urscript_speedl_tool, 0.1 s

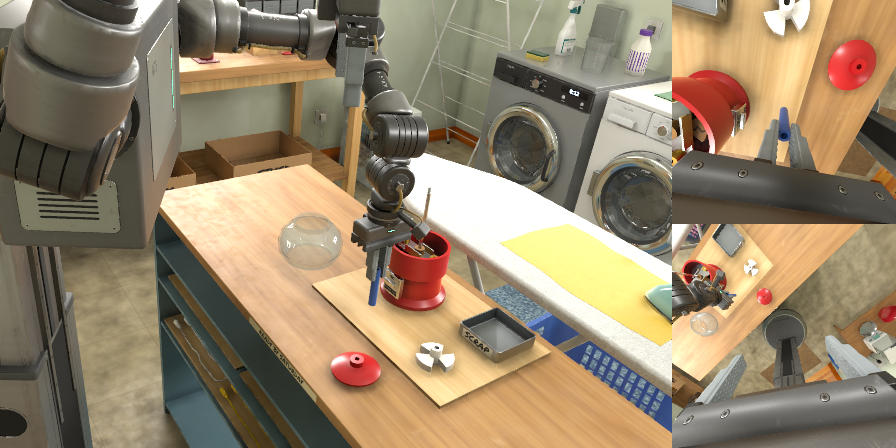R 36 249 824, 0 100 0, 7 0 -100, 110. L 138 703 1078, 0 100 0, -83 0 -56, 15. Base. Camera 828, 4 49 87, 100 -8 0

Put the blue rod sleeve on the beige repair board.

speedl(in_tool([0.000, 0.000, 0.000, 0.00, 0.00, 0.00]), a=5) # right
rq_move(0) # right
speedl(in_tool([0.000, 0.026, 0.042, 0.00, 0.00, 0.00]), a=5) # left
rq_move(229) # left
set_base([0.000, 0.000, 0.00])
